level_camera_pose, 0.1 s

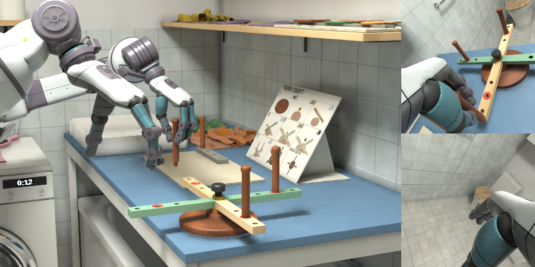R -143 256 1166, 0 100 0, 87 0 -50, 119, tips 21 -14 152, 30 130 154, 6 130 155. L -74 354 1821, 0 100 1, -91 0 43, 8, tips 21 -43 152, 33 -72 154, 9 -71 154. Camera 547, 0 19 98, 100 1 0
R464564541500600500587500450119t500500500i500500500m500500500 L481589705500600501409500543008t500500500i500500500m500500500

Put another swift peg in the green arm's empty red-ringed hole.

L480588692501600500411501545000t501488496i498508497m500504498
